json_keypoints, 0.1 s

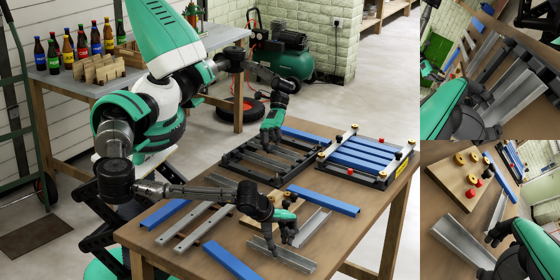R 629 -275 36, 29 -6 -96, 20 98 0, 43, tips 15 18 124, 24 76 125, 7 76 125, -10 40 66, -21 39 59. L 418 216 51, 28 -6 -96, 21 98 0, 30, tips 15 -24 124, 24 -69 126, 5 -69 125, -10 -43 56, -22 -41 51. Base. Camera 987 -1389 940, -41 79 -45, 89 45 0
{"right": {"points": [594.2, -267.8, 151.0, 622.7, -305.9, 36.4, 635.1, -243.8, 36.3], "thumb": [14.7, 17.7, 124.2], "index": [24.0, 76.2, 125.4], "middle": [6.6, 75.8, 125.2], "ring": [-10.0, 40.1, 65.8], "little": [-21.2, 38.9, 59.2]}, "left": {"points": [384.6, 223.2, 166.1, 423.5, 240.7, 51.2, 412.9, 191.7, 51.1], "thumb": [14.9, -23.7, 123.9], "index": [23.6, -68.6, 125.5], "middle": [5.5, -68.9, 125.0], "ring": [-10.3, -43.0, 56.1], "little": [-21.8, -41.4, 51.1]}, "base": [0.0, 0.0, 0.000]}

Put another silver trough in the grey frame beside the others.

{"right": {"points": [593.5, -267.4, 138.1, 622.5, -302.2, 23.4, 633.5, -246.8, 23.4], "thumb": [14.7, 22.2, 124.2], "index": [24.0, 72.2, 125.4], "middle": [6.6, 71.8, 125.2], "ring": [-10.1, 40.1, 65.6], "little": [-20.9, 39.0, 58.7]}, "left": {"points": [385.3, 222.8, 157.5, 422.1, 233.1, 42.4, 414.6, 198.4, 42.4], "thumb": [17.6, -52.7, 114.3], "index": [21.9, -52.7, 120.7], "middle": [5.2, -56.3, 120.0], "ring": [-10.7, -42.6, 55.5], "little": [-21.3, -41.2, 51.6]}, "base": [0.1, 0.0, 0.000]}
